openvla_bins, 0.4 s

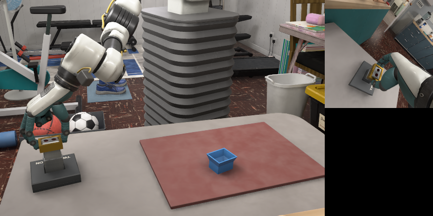R -267 76 772, 0 92 40, -93 15 -35, 46, tips 15 16 124, 23 77 126, 6 77 125, -10 43 56, -22 42 51. Base. Camera 487, 0 -91 -41

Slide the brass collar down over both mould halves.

129 144 135 128 128 128 83 128 128 128 128 128 128 128 128 128 128 128 128 128 128 128 128 128 128
